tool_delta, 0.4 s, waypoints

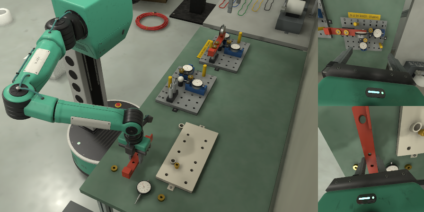R -91 973 692, 0 100 0, 91 0 -41, 32. L 391 755 1497, 0 100 0, 53 0 85, 110. Base. Camera 1028, 0 71 71, 100 0 0

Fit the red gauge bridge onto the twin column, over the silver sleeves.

R629496437500500501488 L500501500500500500500 B500500500
